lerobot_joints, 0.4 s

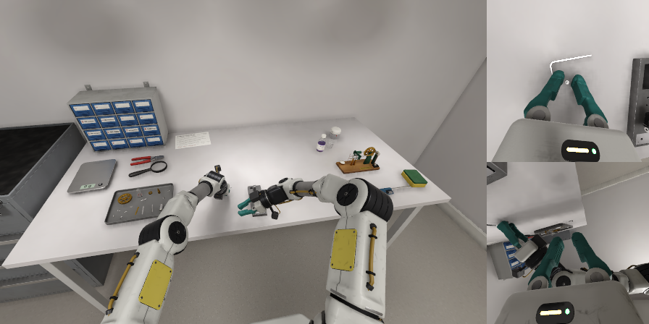R joints 37 62 37 88 32 51 58, 532 -95 834, 9 84 -53, -99 11 1, 14. L joints -8 83 35 37 -47 37 16, 692 -34 768, 48 -15 -86, -32 -95 -1, 12. Torso joints 581. Camera 28 -15 1493, 76 -13 -64, -17 -99 0
{"right_j1.pos": 36.9, "right_j2.pos": 61.5, "right_j3.pos": 37.3, "right_j4.pos": 88.0, "right_j5.pos": 32.4, "right_j6.pos": 51.4, "right_j7.pos": 58.3, "right_grip.pos": 19, "left_j1.pos": -7.5, "left_j2.pos": 83.2, "left_j3.pos": 34.7, "left_j4.pos": 36.7, "left_j5.pos": -47.3, "left_j6.pos": 37.5, "left_j7.pos": 16.1, "left_grip.pos": 17, "t1.pos": 580.6}

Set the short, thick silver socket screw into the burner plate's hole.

{"right_j1.pos": 36.9, "right_j2.pos": 61.5, "right_j3.pos": 37.3, "right_j4.pos": 88.0, "right_j5.pos": 32.4, "right_j6.pos": 51.4, "right_j7.pos": 58.3, "right_grip.pos": 19, "left_j1.pos": -7.6, "left_j2.pos": 83.4, "left_j3.pos": 34.8, "left_j4.pos": 36.4, "left_j5.pos": -47.2, "left_j6.pos": 37.6, "left_j7.pos": 16.0, "left_grip.pos": 0, "t1.pos": 580.6}
